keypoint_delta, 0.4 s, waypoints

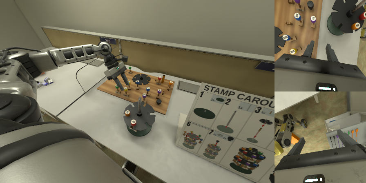R 496 195 -365, 0 100 0, 85 0 -52, 110. L -72 345 395, 41 87 -25, -51 -1 -86, 40. Base. Head 31 45. Camera 477, 0 70 71, 100 0 0

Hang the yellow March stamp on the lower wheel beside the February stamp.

R500500500 L485521586534500532495499546 B500500500 E499500
